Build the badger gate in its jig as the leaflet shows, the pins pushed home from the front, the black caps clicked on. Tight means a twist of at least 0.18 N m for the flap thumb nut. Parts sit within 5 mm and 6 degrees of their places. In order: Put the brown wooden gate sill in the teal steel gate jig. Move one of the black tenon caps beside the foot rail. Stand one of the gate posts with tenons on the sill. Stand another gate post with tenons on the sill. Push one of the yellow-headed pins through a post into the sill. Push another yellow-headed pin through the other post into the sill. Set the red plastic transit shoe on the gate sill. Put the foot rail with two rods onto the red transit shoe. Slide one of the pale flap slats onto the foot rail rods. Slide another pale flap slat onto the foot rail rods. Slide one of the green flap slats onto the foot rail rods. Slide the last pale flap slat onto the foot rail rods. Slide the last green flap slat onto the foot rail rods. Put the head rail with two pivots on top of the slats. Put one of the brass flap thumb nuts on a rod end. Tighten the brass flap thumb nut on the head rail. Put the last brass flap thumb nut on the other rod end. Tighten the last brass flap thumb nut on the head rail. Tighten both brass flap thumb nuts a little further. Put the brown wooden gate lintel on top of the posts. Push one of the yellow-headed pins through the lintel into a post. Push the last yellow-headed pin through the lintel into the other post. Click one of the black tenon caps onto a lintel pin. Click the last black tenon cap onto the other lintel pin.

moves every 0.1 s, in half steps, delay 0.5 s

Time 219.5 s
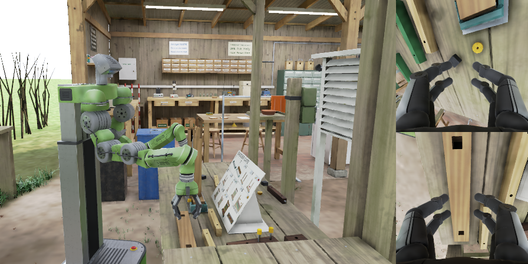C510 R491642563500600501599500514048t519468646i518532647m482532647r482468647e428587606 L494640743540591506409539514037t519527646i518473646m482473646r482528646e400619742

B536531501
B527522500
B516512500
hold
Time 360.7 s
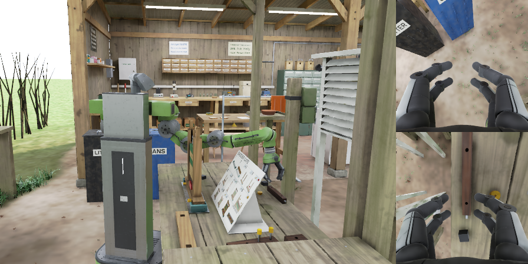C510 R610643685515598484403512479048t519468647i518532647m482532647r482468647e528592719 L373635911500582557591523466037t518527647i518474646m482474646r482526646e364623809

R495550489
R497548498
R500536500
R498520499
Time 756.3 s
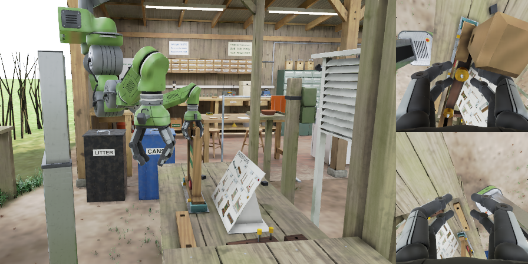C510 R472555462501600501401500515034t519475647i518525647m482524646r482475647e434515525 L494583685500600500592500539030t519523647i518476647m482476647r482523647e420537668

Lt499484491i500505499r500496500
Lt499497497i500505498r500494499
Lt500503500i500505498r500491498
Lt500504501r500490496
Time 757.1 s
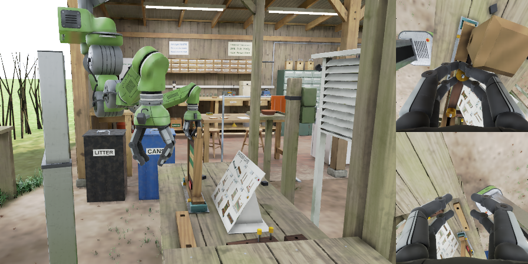C510 R472555462501600501401500515034t519475647i518525647m482524646r482475647e434515525 L494583685500600499592500539000t519501644i518489647m482483649r482508647e420537668

Lt498500500r500487491
L498496503501498498500t500495499r500489493
Lt501490497i500502499r500491495
hold
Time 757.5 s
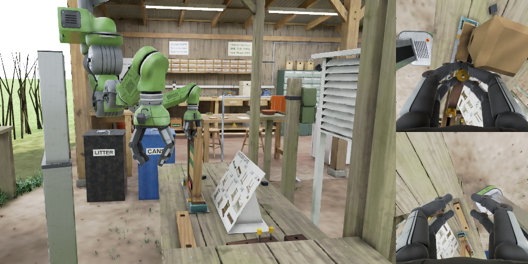C510 R472555462501600501401500515034t519475647i518525647m482524646r482475647e434515525 L494583685500600499592500539000t519507646i518492646m482484650r482507646e420537668

Lt501496499i500501500m500508497r500503502
Lt501496498i500502499m500516493r500504503
Lt501495497r500505503
Lt500494496i500503498r500504502
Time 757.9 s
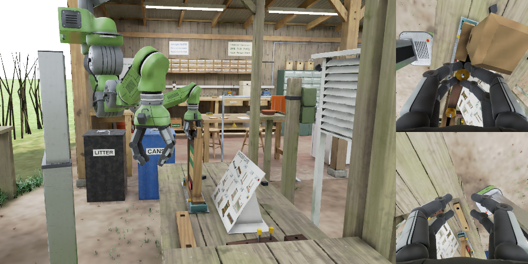C510 R472555462501600501401500515034t519475647i518525647m482524646r482475647e434515525 L494583685500600500592500539001t517511647i518493646m482483650r482503643e420536668

Lt499494496i500502499r500502500
L497500500t499498499i500501499m500507496r500498498
Lt499500500i500501500m500508495r500495496
Lt499500501m500508495r500495498
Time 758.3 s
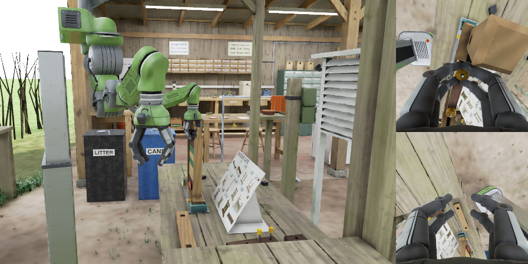C510 R472555462501600501401500515034t519475647i518525647m482524646r482475647e434515525 L494583685500600500592500539000t519508647i518493646m482483650r482505645e420536668

Lm500509495r500493497
Lt499498501r500495498
Li500502499r500496499
Lt499497499i500503499r500497499
Lt499496498i500504499
hold
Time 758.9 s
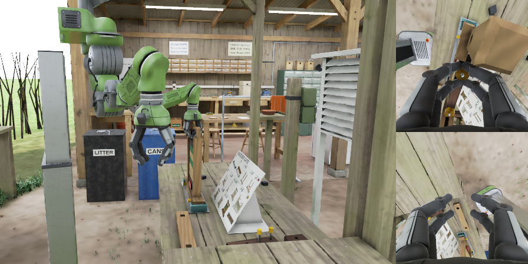C510 R472555462501600501401500515034t519475647i518525647m482524646r482475647e434515525 L494582685500600500592500539000t519507646i518493646m482495644r482508645e420537668

L496498502500506500500t500499498i500501500
L496498502500514500500t500498497
L497500500500516500500t500498496
L499498502498514499500t500497497
L499498502498508499500t500496498
Lt499495500i500501499
hold
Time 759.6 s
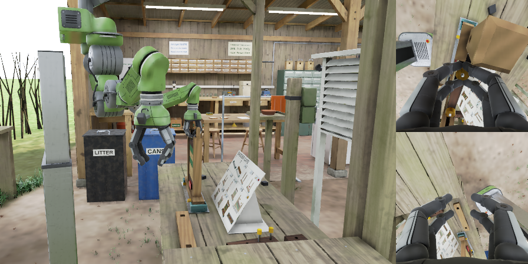C510 R472555462501600501401500515034t519475647i518525647m482524646r482475647e434515525 L494582685500600500593500536000t518507646i518493646m482495644r482508646e420536668

Lt499500502
L497498500500502500500t499501502
L496498502500508500500t499501502
L496498502500512500500
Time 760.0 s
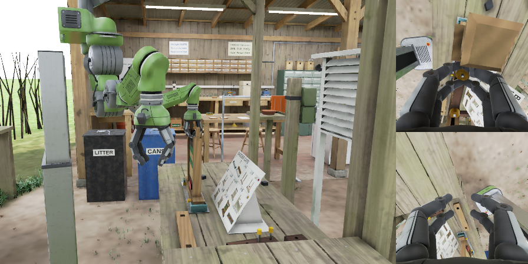C510 R472555462501600501401500515034t519475647i518525647m482524646r482475647e434515525 L494583685500600500596500528000t519506644i518493646m482496643r482509646e420536668

L497498500500514500500t499499499i500503499
L497498500500516500500t500499498
hold
hold
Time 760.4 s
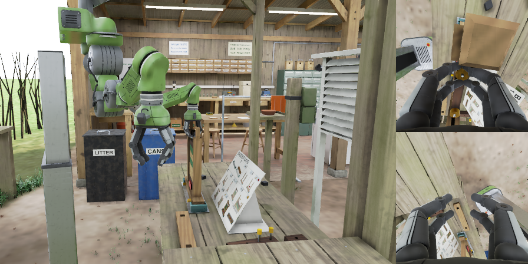C510 R472555462501600501401500515034t519475647i518525647m482524646r482475647e434515525 L494583685500600500596500527000t518507647i518492646m482496643r482509646e420536668

hold
Li500501500m500505498r500497499
Lt500499500m500502499r500499500
Lt500501500i500499500m500499500r500501500
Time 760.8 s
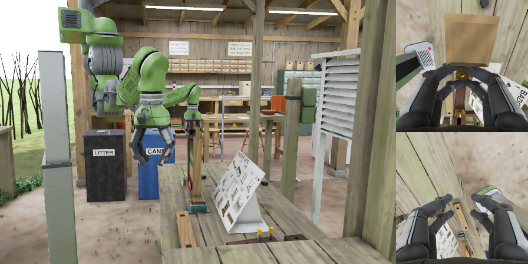C510 R472555462501600501401500515034t519475647i518525647m482524646r482475647e434515525 L494583685500600500599500516000t519507646i518492646m482497643r482509646e420536668

Li500499500m500498500r500501500
Lt500503500i500498500m500498500r500502500
Lt500503500i500497500m500497500r500502500
Lt500508500i500493500m500493501r500506500
Lt499514500i500486500m500483503r500511500
Lt499515500i500485500m500476503r500512500
Lt500509500i500490500m500484502r500508500
Lm500494501
hold
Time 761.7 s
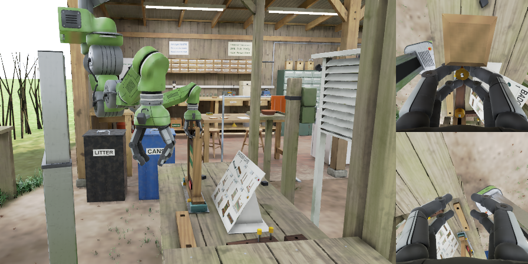C510 R472555462501600501401500515034t519475647i518525647m482524646r482475647e434515525 L494582685500600500599500516003t519509646i518490646m482495643r482512646e420535668

Lr500501500
Lm500501500
hold
hold
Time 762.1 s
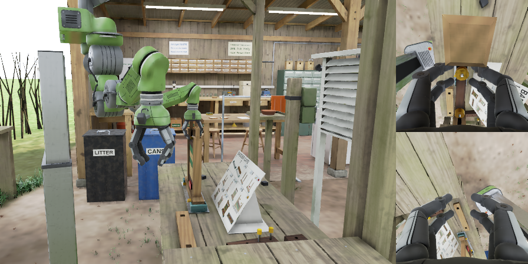C510 R472555462501600501401500515034t519475647i518525647m482524646r482475647e434515525 L494582685500600500599500516033t518525646i518476646m482474646r482523646e420535668

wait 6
L498500499500498500500
L500500490500490500500
L504500482498484499500
L505500481498482499500
L502500484500486500500
L498500493500492500500
hold
